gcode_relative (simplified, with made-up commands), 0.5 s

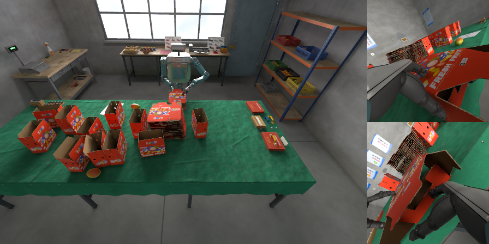R 475 -4 70, 50 86 -6, 78 -48 -40, 96, tips 16 -12 123, 21 105 124, 4 106 125. L 568 103 128, 7 -42 -91, -82 49 -29, 96, tips 15 12 123, 21 -105 124, 4 -106 125. Base. Camera 2488 98 1322, -74 0 -67, -2 100 1

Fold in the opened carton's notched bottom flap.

T1 G91 G1 X8.1 Y2.6 Z-0.2 A-1.7 B0.0 C0.4 S96.0
T2 G91 G1 X0.0 Y0.0 Z0.0 A0.0 B0.0 C0.0 S87.7
